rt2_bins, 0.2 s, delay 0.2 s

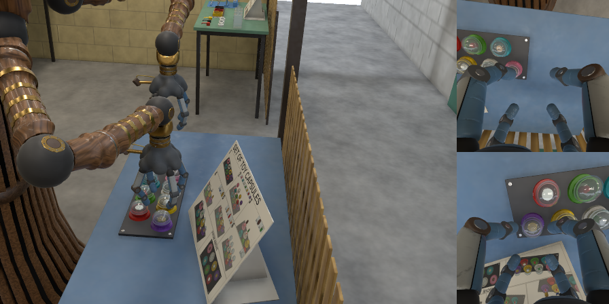R 474 -227 123, 0 0 -100, 80 60 0, 80, tips 0 -50 179, 50 0 179, 0 50 179, -49 0 179. L 453 117 214, 0 0 -100, -76 65 0, 90, tips 0 55 179, 54 0 179, 0 -54 179, -54 0 179. Base. Camera 668 -1421 950, 0 87 -49, 100 2 5

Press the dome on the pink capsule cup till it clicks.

0 127 126 142 128 128 128 151 128 128 128 128 128 128 128 128 128 128 128 128 128 128 128 128 128 128 137 128 128 128 128 128 128 128 128 128 128 128 128 128 128 128
